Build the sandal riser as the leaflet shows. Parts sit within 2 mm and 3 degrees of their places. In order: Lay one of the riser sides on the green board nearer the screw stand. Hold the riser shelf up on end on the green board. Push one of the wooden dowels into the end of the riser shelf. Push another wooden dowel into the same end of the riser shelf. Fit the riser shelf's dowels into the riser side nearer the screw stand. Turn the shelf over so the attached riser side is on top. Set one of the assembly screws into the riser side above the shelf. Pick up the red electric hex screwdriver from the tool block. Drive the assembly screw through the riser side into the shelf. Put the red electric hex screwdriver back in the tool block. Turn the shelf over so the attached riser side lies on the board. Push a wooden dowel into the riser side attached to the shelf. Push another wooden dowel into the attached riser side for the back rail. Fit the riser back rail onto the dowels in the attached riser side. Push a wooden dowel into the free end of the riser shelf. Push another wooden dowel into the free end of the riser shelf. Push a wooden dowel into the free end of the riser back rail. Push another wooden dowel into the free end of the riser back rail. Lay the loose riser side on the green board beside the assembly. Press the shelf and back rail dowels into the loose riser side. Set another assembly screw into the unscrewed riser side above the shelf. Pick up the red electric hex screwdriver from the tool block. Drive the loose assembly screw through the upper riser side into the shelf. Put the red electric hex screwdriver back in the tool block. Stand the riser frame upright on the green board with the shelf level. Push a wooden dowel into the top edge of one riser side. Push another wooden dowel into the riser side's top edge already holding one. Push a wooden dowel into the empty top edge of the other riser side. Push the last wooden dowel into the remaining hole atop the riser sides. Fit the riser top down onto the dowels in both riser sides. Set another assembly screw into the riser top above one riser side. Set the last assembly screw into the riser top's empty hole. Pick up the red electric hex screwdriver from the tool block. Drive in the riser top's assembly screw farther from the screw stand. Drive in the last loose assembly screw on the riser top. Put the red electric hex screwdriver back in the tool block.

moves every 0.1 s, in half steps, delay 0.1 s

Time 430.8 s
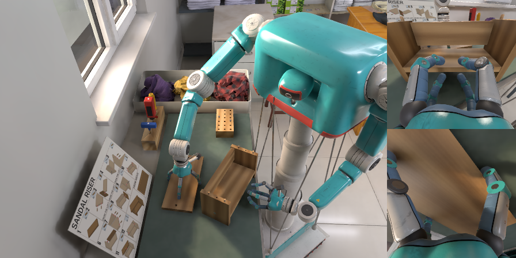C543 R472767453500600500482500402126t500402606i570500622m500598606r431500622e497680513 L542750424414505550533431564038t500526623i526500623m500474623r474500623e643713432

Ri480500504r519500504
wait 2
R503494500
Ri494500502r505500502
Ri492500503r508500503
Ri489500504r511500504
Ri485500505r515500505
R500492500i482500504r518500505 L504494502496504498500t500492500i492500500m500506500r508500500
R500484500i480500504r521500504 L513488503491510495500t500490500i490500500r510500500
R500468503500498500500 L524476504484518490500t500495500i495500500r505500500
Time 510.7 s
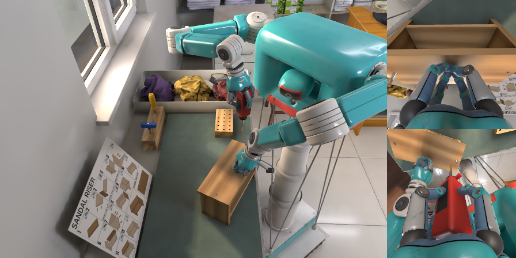C543 R535666460522598496582484554035t500477622i523500622m500526622r474500622e479629516 L530726432470594518520524405000t500503622i506500622m500496623r494500623e569621381

R523536522500460497500
R513526513502476499500
R508516506500490500500
R504506502
hold
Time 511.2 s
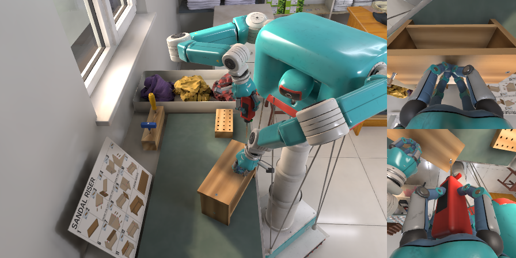C543 R540674464523597502565483574035t500477622i523500622m500526622r474500622e480636515 L530726432470594518520524405000t500503622i506500622m500496623r494500623e569621381

R500496500500500500500
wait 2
R500502500
R497508500
R497516500
R497520500
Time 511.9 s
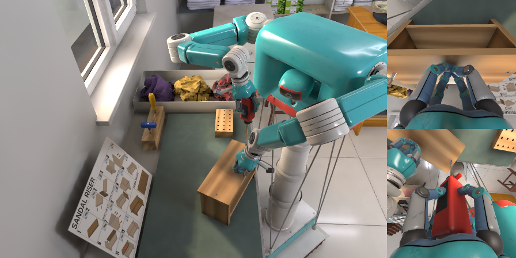C543 R539676464523597502565483574035t500477622i523500622m500526622r474500622e479638515 L530726432470594518520524405000t500503622i506500622m500496623r494500623e569621381

R499520498
R502518499
R503514500
R503512500
R501516502
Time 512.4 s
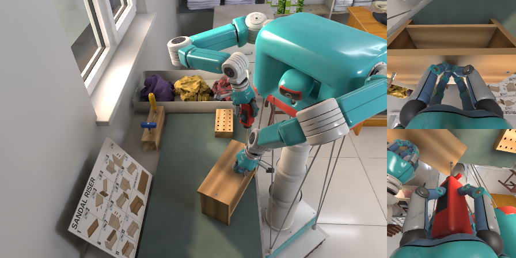C543 R539681463523597502565483574035t500477622i523500621m500526622r474500622e480641516 L530726432470594518520524405000t500503622i506500622m500496623r494500623e569621381

R500522503
R500524503
R500526503
R500522503
R500524503503500500500
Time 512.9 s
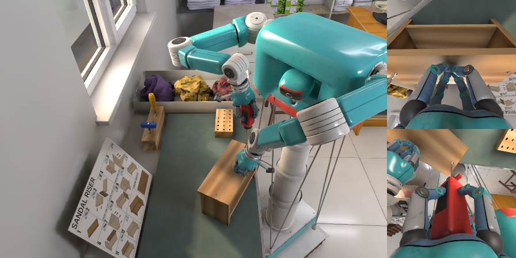C543 R539682463523597501565484574035t500477622i523500621m500526622r474500622e480642516 L530726432470594518520524405000t500503622i506500622m500496623r494500623e569621381

hold
R501524504
hold
hold
hold
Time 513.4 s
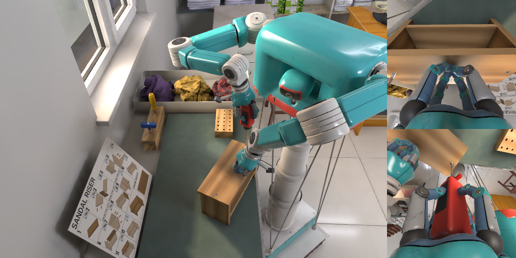C543 R539682463523597502564484575035t500477622i523500621m500526622r474500622e480642516 L530726432470594518520524405000t500503622i506500622m500496623r494500623e569621381

hold
hold
hold
hold
R500516503
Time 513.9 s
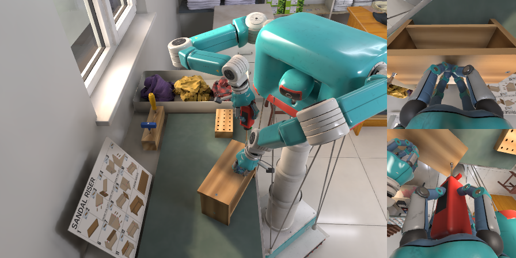C543 R539683463523597502564484575035t500477622i523500621m500526622r474500622e480643516 L530726432470594518520524405000t500503622i506500622m500496623r494500623e569621381

R500516503
R500516503
hold
R501516502
hold
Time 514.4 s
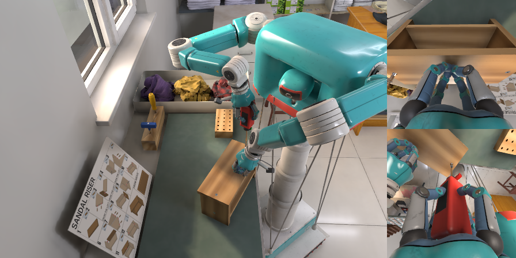C543 R539684463523597502564484575035t500477622i523500621m500526622r474500622e480643516 L530726432470594518520524405000t500503622i506500622m500496623r494500623e569621381

R500516503
hold
R500516503
hold
hold
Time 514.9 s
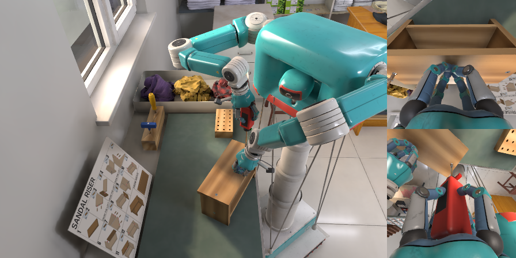C543 R539685463523597502563484576035t500477622i523500621m500526622r474500622e480644516 L530726432470594518520524405000t500503622i506500622m500496623r494500623e569621381

R500514503
R500514503
R500514503
R501514502
R501514502
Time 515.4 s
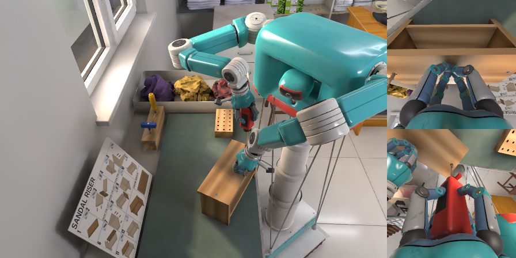C543 R539685463523597502563484576035t500477622i523500621m500526622r474500622e480644516 L530726432470594518520524405000t500503622i506500622m500496623r494500623e569621381

R500514503
R500514503
R500514503
R500514503
R500514503
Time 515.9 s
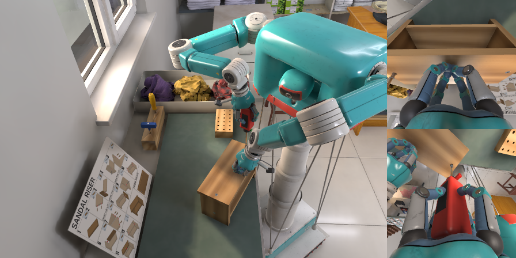C543 R539686463523597502563484576035t500477622i523500621m500526622r474500622e480645516 L530726432470594518520524405000t500503622i506500622m500496623r494500623e569621381

R500514503
R500514503
R500514503
R500514503
R500514503
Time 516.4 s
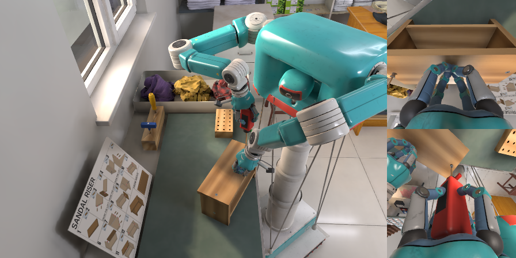C543 R539687463523597502563484576035t500477622i523500621m500526622r474500622e480645516 L530726432470594518520524405000t500503622i506500622m500496623r494500623e569621381

R501514502
R501516502
hold
hold
R498516501
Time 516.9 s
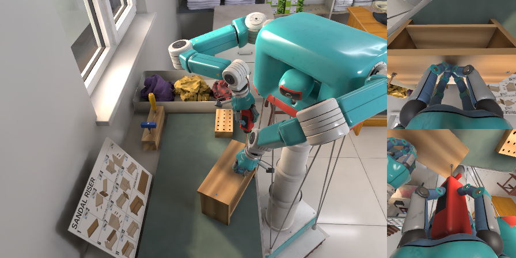C543 R540687463523597502562484577035t500477622i523500621m500526622r474500622e480645516 L530726432470594518520524405000t500503622i506500622m500496623r494500623e569621381

hold
R500516503
hold
R500516503
R500516503
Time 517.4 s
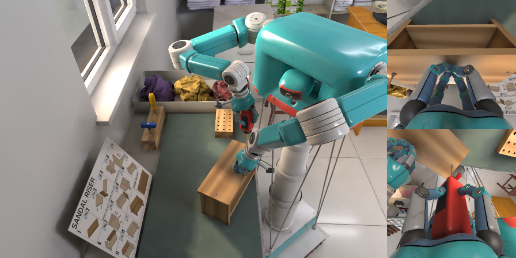C543 R539688463523597502562484577035t500477622i523500621m500526622r474500622e480646516 L530726432470594518520524405000t500503622i506500622m500496623r494500623e569621381

R500516503
R500516503
R500516503
R500516503
R500516503
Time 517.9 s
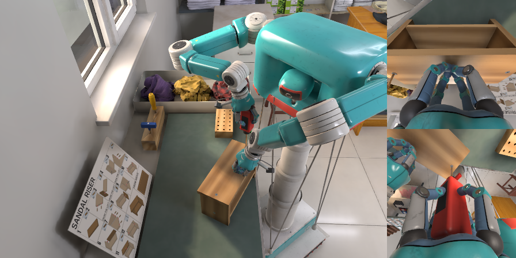C543 R539689463523597502562484577035t500477622i523500621m500526622r474500622e480646516 L530726432470594518520524405000t500503622i506500622m500496623r494500623e569621381

R500516503
R500516503
R500516503
R500516503
hold
